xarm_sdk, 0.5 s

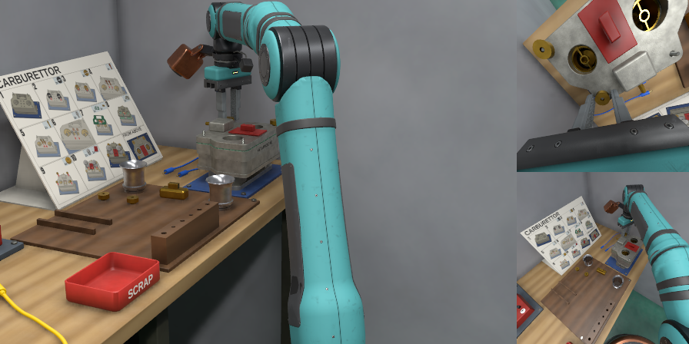R 781 -250 125, 0 0 -100, -20 98 0, 30. Camera -736 673 539, 80 -53 -30, -55 -83 0
arm.set_servo_cartesian([781.4, -249.7, 125.3, 179.9, -0.2, -168.3])
arm.set_gripper_position(231)

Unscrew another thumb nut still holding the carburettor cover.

arm.set_servo_cartesian([781.0, -250.3, 125.5, 180.0, 0.1, -123.9])
arm.set_gripper_position(0)
